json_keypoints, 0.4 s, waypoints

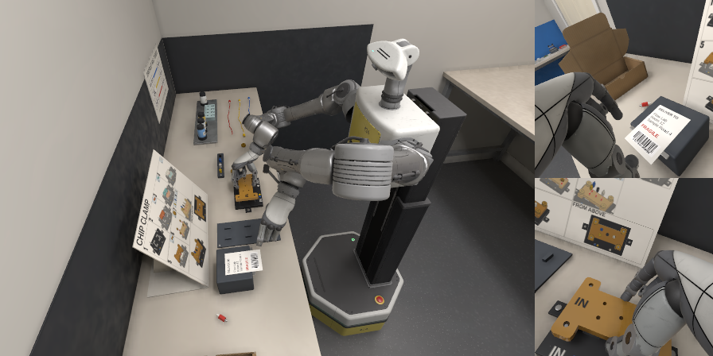R 559 -65 54, 0 33 -94, 100 -2 0, 34, tips 13 14 134, 17 80 135, 7 48 68, -11 47 60. L 524 278 162, 31 2 -95, -40 -90 -15, 34, tips 14 -16 125, 16 -86 127, 7 -47 80, -11 -43 71. Base. Camera 571 818 891, -9 -73 -67, -99 14 -2
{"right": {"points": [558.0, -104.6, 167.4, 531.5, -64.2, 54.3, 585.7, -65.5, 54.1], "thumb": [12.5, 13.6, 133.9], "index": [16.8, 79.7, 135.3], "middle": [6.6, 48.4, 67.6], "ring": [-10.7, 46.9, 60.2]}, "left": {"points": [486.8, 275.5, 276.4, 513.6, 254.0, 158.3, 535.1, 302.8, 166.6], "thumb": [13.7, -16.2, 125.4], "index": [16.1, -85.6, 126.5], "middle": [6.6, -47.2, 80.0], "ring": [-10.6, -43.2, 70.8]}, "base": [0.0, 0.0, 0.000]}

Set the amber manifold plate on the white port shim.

{"right": {"points": [557.6, -105.2, 163.8, 538.6, -64.9, 50.6, 577.8, -65.9, 50.5], "thumb": [13.5, 36.4, 130.0], "index": [18.7, 59.1, 131.0], "middle": [6.6, 48.4, 68.0], "ring": [-10.7, 46.2, 60.5]}, "left": {"points": [486.9, 275.6, 276.3, 513.7, 254.1, 158.2, 535.3, 303.0, 166.6], "thumb": [13.4, -15.5, 125.5], "index": [16.3, -85.3, 126.0], "middle": [6.6, -47.2, 80.1], "ring": [-10.6, -43.2, 70.4]}, "base": [0.1, 0.1, 0.000]}
